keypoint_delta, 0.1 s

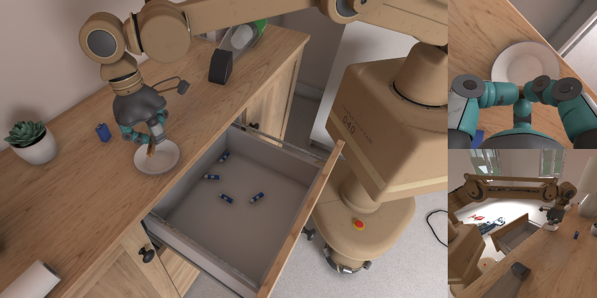R -162 428 419, 21 97 -14, -36 -5 -93, 12, tips 0 -16 106, 11 7 111, -18 11 113. Camera 726, -1 75 66, 100 1 0

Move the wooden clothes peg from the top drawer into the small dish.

R500513500495499488504501511t500500500i496497495m508495493
